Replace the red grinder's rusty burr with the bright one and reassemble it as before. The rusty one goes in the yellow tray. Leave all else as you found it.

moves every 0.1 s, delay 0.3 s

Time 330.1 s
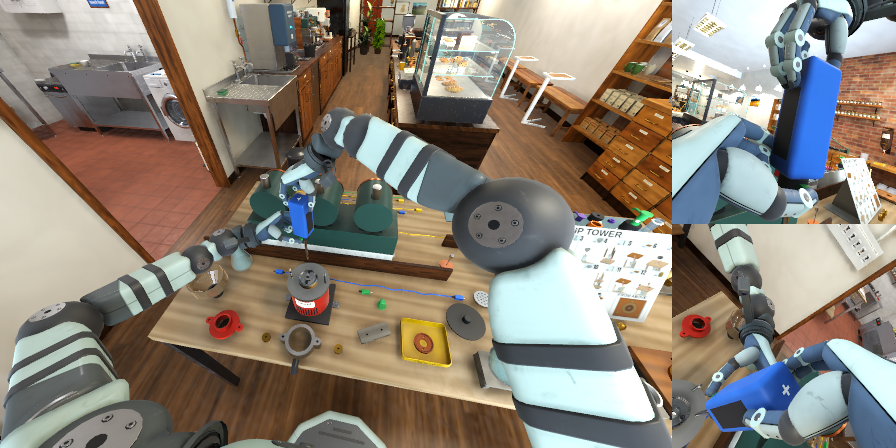C546 R479587351502600498404502527035t520512604i519561605m505558604r492532549e539540283 L477608348593520470464546419027t513486605i512431605m505463554r491465548e389597282 E510545

Lt500490498i501509499
Lt499500500i500499500m500501500
Lt500501500
hold
Lt501500500i501500500
Lt500501500i500499500
Lt500505500i500496500m500500501r500501501
Lt499511500i500492500m500500505r500501504
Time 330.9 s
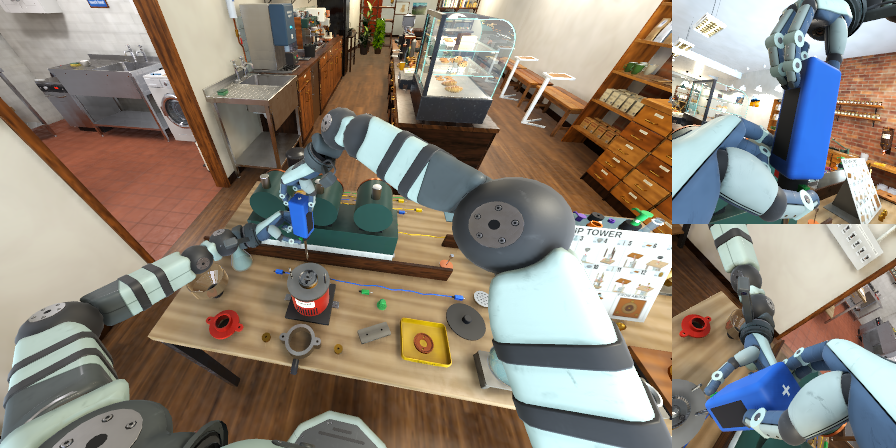C546 R479588351502600498404502527035t520512604i519561605m505558604r492532549e539540283 L477608348593520471464546419030t513489605i512429605m505463553r491464547e389597282 E510545

Lt500512500i501488500r500502505
Lt500509500i501492500m500500505r500501505
Li500497500m500500505r500501504
Li500502500r500500503
Lm500500503r500500502
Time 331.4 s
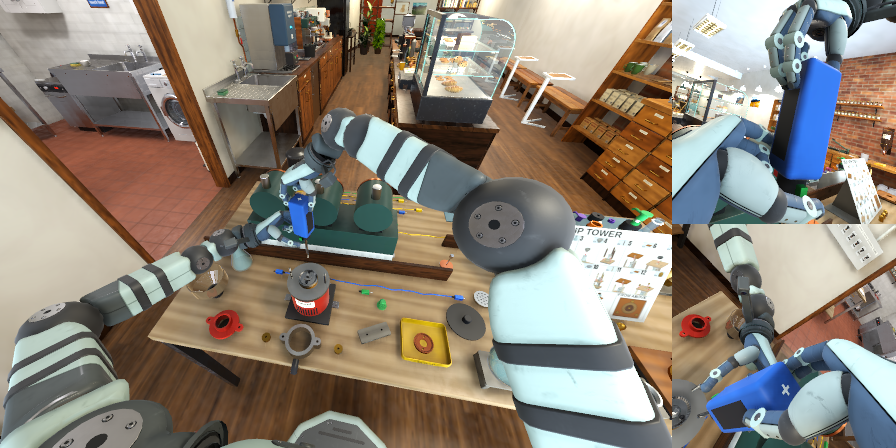C546 R479588351502600498404502527035t520512604i519561605m505558604r492532549e540540283 L477608348593520471465546419044t513498605i512420606m505463557r491466550e389597282 E510545

Li500502500
L498499499
L494498500
L486496502
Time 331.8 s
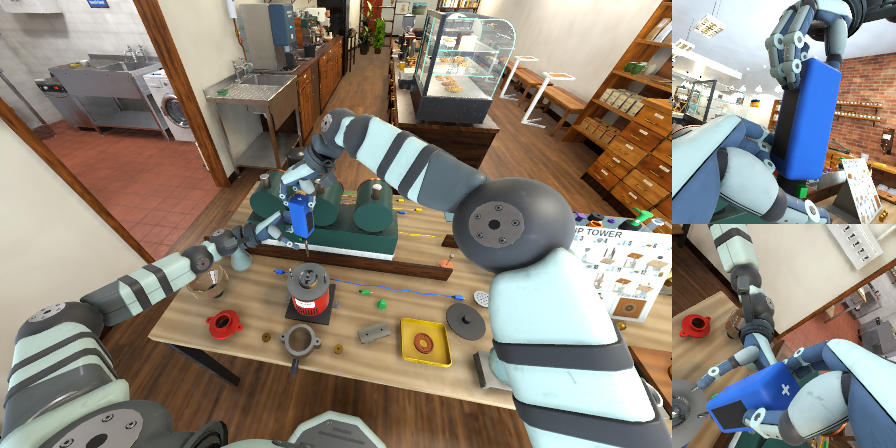C546 R479588351502600498404502527035t520512604i519561605m505558604r492532549e540539283 L477608348593520471465546419049t513502605i513418606m505463562r491466555e389597282 E510545

L476494505
L469497505499498501500
L468505502497495503500
R501499495 L472513496494493506500
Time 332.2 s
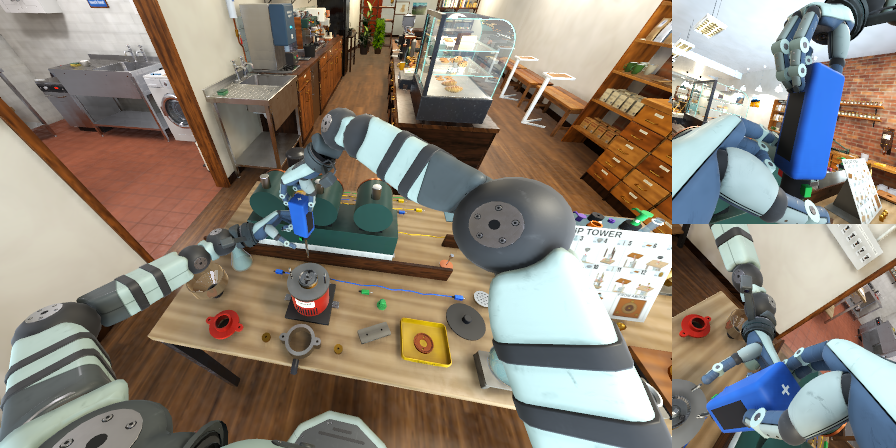C546 R479588351502600498404502527035t520512604i519561605m505558604r492532549e539539283 L474607349593520471464546419049t513502605i513419606m505463562r491466555e388596281 E510545

R500500491 L479519492491491508500
R500503483 L484522489490489509500
R499507474 L485525488490488510500
R498513472 L485526487490489510500
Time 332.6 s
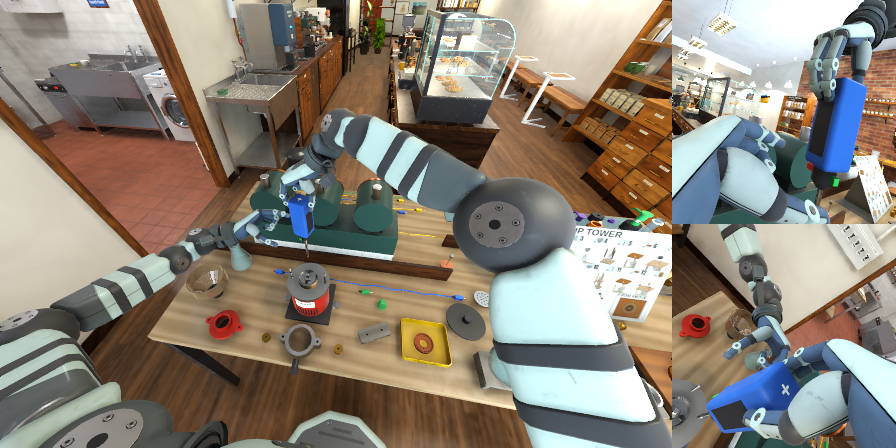C546 R479588351502600498404502527035t520512604i519561605m505558604r492532549e540539283 L461610351594523475468541415049t513502605i513419606m505463562r491466555e384592276 E510545

R498520477500500501500e511498500 L485526488489489510500
R499522485 L485527489489488510500
R501517493 L486527489490488510500
R501509498 L487525489491490509500
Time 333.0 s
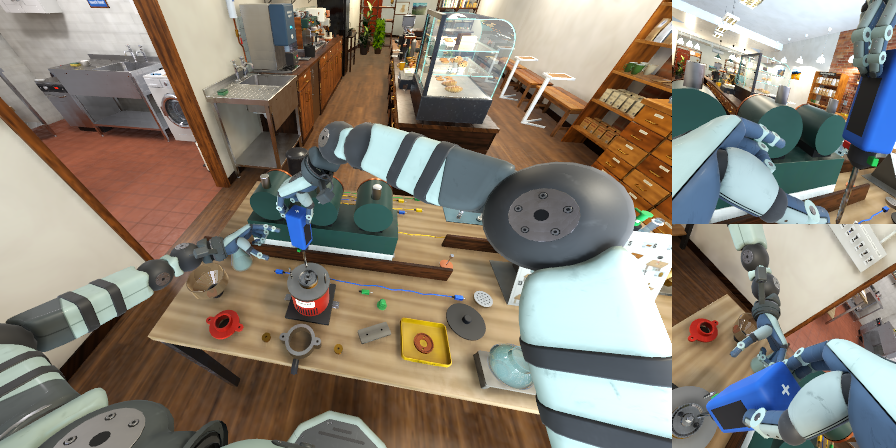C546 R478591343501600498404502527035t520512604i519561605m505558604r492532549e544534280 L454620348593533486478524406049t513502605i513419606m505463562r491466555e379587268 E510545

R501502499 L488521490492491508500
R501499498 L491515492493493506500
L495510494495495504500
L498505496
